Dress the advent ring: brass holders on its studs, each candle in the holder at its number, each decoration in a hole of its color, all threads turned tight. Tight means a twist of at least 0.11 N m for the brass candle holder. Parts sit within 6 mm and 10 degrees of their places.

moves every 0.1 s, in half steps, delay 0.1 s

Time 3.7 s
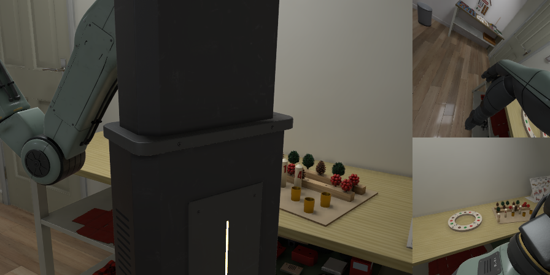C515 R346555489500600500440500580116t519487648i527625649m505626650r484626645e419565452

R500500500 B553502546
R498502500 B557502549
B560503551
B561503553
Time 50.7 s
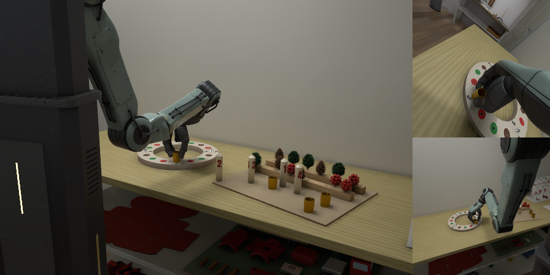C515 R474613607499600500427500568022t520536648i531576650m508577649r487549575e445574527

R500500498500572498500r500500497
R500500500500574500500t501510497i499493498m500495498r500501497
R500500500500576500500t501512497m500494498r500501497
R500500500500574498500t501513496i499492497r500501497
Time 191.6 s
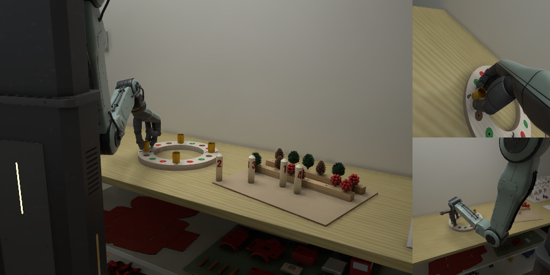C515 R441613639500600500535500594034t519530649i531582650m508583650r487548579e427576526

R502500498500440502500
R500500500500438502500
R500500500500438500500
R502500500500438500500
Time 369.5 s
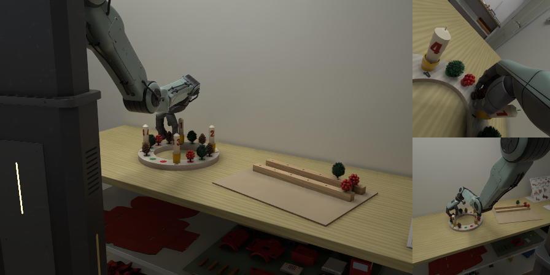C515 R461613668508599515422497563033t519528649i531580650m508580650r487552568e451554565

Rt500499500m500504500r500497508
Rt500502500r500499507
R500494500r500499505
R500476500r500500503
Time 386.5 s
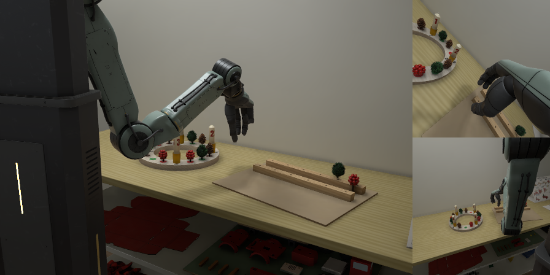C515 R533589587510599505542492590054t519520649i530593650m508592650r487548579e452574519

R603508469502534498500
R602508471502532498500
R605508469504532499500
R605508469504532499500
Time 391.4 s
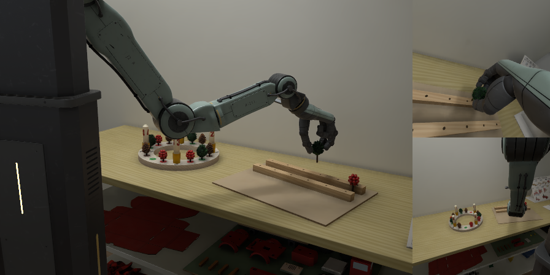C515 R586593573515599506592484536035t520529649i531582651m508584650r487551567e472565523

R397482533500496502500
R397482535500496502500
R397482535500494502500
R399482535500494502500
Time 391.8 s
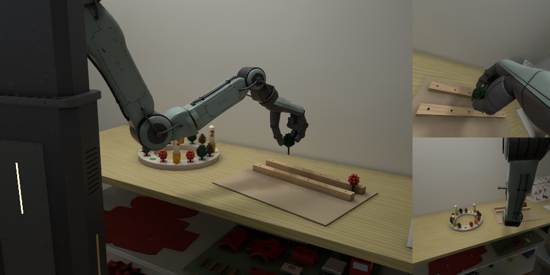C515 R563589580515599506591483539035t520529649i531582651m508584650r487552567e457571522

R399482533500492502500
R397480533500492502500
R397480535500492502500
R399482535500490502500
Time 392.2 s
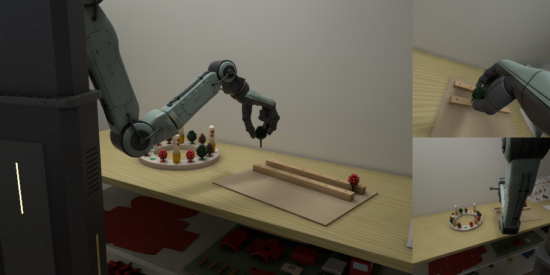C515 R540584587515599507589483543035t520529649i531582651m508584650r487552567e446575520

R399482535499490504500
R397482533499490504500
R397482535500488502500
R397482535500486502500
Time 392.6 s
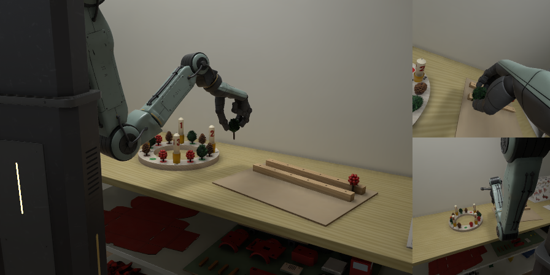C515 R518580594514599508585484549035t520529649i531582651m508584650r487552567e437577518

R397482535500484502500
R397482535500484502500
R397484533500484502500
R397488535502484502500t502511498i498493498m501496499
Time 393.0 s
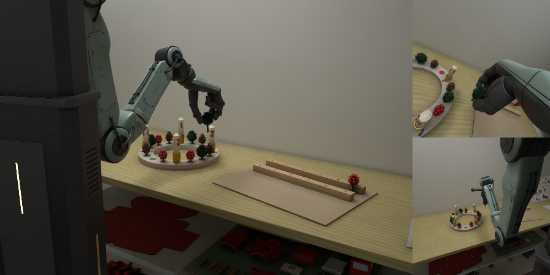C515 R495576601513599509579484559035t520529649i531582651m508584650r487552567e432578516

R397494535500482502500
R397502535500482502500
R397514535500482502500
R401526534500482502500
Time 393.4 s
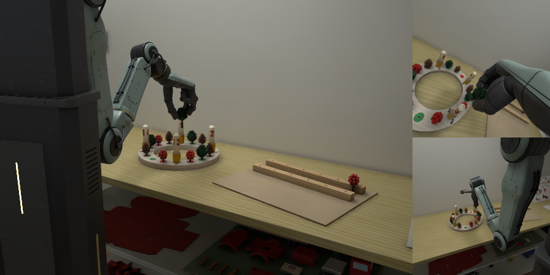C515 R473575608512599511572484568035t520529649i531582650m509583650r487552567e428578514

R409544531500482502500
R422564527500486502500
R446578519502490502500
R468582511502492502500
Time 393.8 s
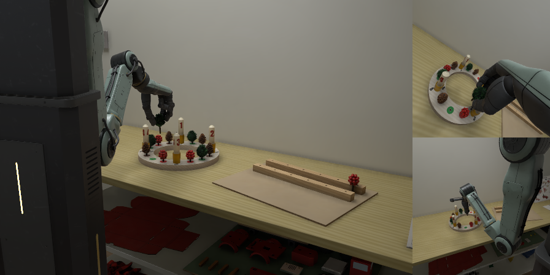C515 R454586614511599511564484575035t520529649i531582650m509583650r487552567e425578507

R483570505
R494552501
R500528500
hold
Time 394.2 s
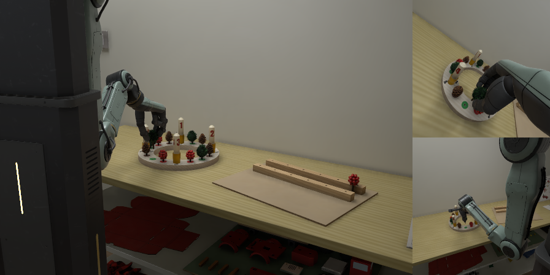C515 R451599615510599512562485577035t520529649i531582650m509583650r487552567e425579502

hold
R500500500
R500502500
R498514500500500502500
R496524499499500504500
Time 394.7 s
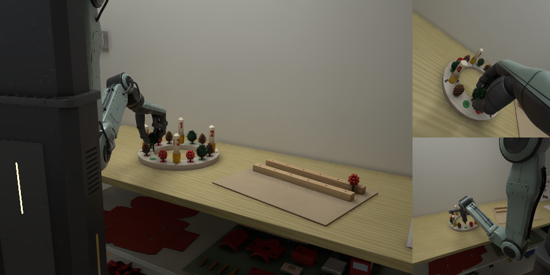C515 R451600615509599512562485577035t520529649i531582650m509583650r487552567e425579501

R498526500499500504500
R500522500
R500520500
R500518500
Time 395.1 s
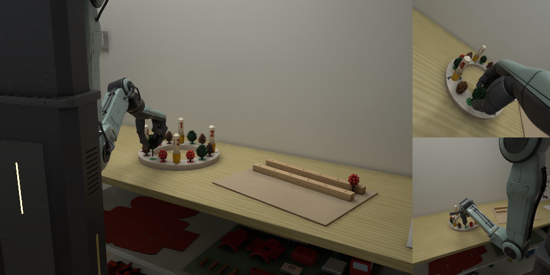C515 R450606615507599512562486577035t520529649i531582650m509583650r487552567e425578500

R500514500
R500510500
hold
hold
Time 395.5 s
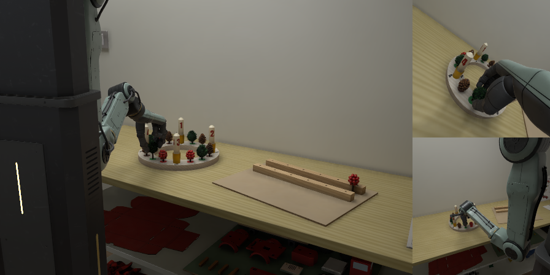C515 R450608615507599512562486577035t520529649i531582650m509583650r487552567e425578499

hold
R500508500
R500514500
R500512500
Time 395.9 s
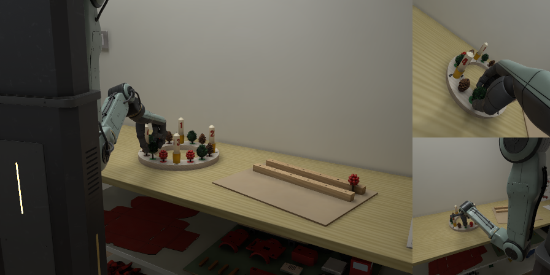C515 R450610615507599512562486577035t520529649i531582650m509583650r487552567e425578499

R500508500t501508498i499495499m500497499
R500506500t500503500i500498500m500499500
R500504500t500499500i500501500m500501500
hold
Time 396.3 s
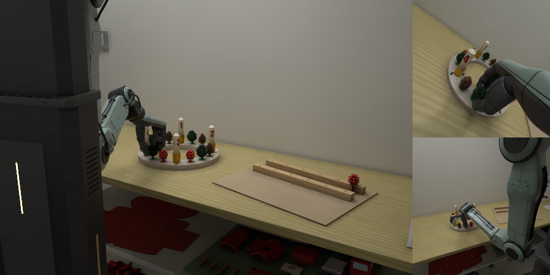C515 R450611615507599512562486577036t520528649i531582651m509584650r487552567e425578498

Ri500501500m500501500
Rt500499500i500501500m500501500
Rt500497500i500503500m500503500
Rt500494500i500507500m500506500r500498504
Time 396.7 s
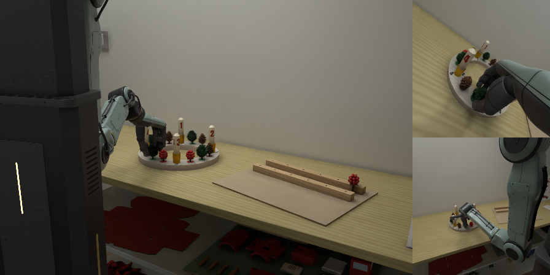C515 R450611615507599512562486577039t520527649i531584651m509585650r487552567e425578498

Rt500496500m500505500r500497507
Rm500502500r500497508
Rr500499507
R500484500r500499505
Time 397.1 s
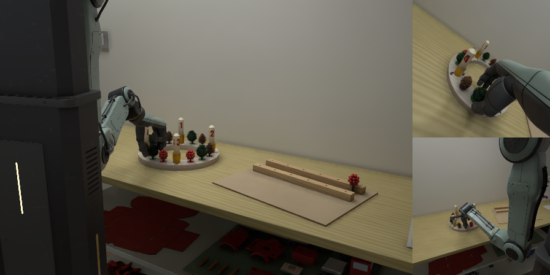C515 R450612615507599512562486577049t520522649i531590651m509590650r487549575e425578498

R500462498t500502500i500497500m499499500r500500504
R509438495500502500500t500503500
R522422492500506502500t500507499i500496499m500497499r500500499
R542422483500510502500t500501500i500500499m500498500r500500501
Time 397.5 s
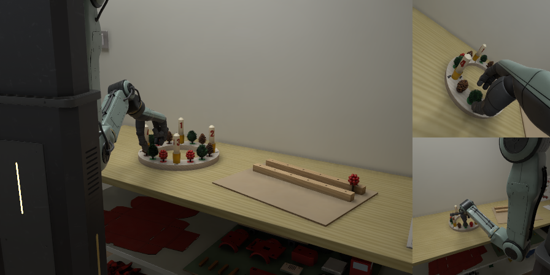C515 R452601614507599512563486576046t520524649i531588650m508589650r487549579e425579502

R563432474498514500500r500500501
R581448467498516500500i500501500r500500501
R592464461498520502500
R598478460498522502500
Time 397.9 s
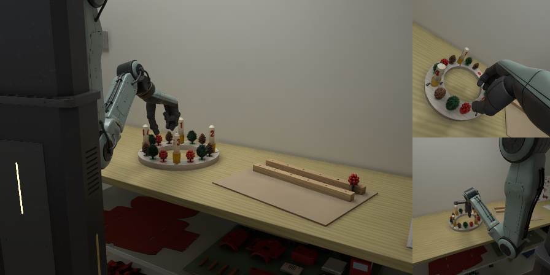C515 R467588608507599511571487569044t520525649i531588650m508588650r487548580e426579506

R600490461498522500500
R601500459498522500500
R601504459498522500500
R601508459496522499500
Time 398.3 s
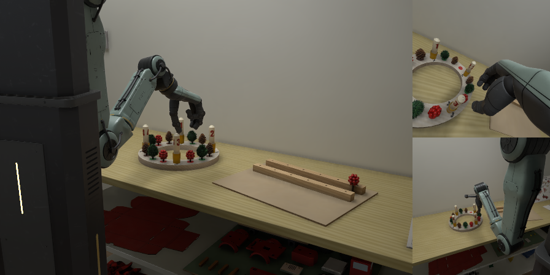C515 R489586599507599509582489557044t520525649i531588650m508588650r487548580e429578510

R601510459496520499500
R601510459498520500500
R601510459498520498500
R601510459498518498500
